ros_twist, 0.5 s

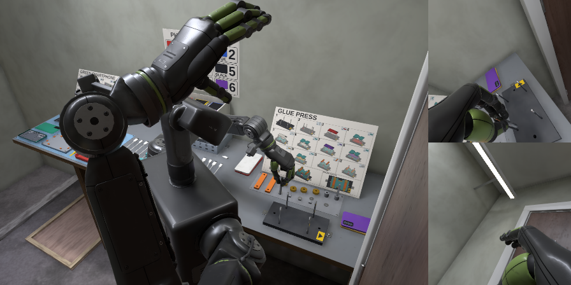R 55 -198 771, 91 15 -39, 39 4 92, 96, tips 15 -12 123, 21 106 124, 4 106 125, -13 107 122, -28 104 102. L 407 70 179, 1 0 -100, -61 79 0, 0, tips 15 -41 125, 24 -55 125, 6 -55 126, -10 -41 62, -21 -39 57. Base. Camera -182 -570 920, 38 74 -55, 87 -48 -4

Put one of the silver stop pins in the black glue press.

right_twist: {linear: {x: 0.000, y: 0.000, z: 0.000}, angular: {x: 0.00, y: 0.00, z: 0.00}}
right_gripper: {position: 0.096}
right_thumb: {thumb_x: 0.000, thumb_y: 0.000, thumb_z: 0.000}
right_index: {index_x: 0.000, index_y: 0.000, index_z: 0.000}
right_middle: {middle_x: 0.000, middle_y: 0.000, middle_z: 0.000}
right_ring: {ring_x: 0.000, ring_y: 0.000, ring_z: 0.000}
right_little: {little_x: 0.000, little_y: 0.000, little_z: 0.000}
left_twist: {linear: {x: -0.022, y: 0.001, z: -0.142}, angular: {x: -0.01, y: -0.01, z: -0.14}}
left_gripper: {position: 0.000}
left_thumb: {thumb_x: 0.000, thumb_y: 0.000, thumb_z: 0.000}
left_index: {index_x: 0.000, index_y: 0.000, index_z: 0.000}
left_middle: {middle_x: 0.000, middle_y: 0.000, middle_z: 0.000}
left_ring: {ring_x: 0.000, ring_y: 0.000, ring_z: 0.000}
left_little: {little_x: 0.000, little_y: 0.000, little_z: 0.000}
cmd_vel: {linear: {x: 0.000, y: 0.000}, angular: {z: 0.000}}
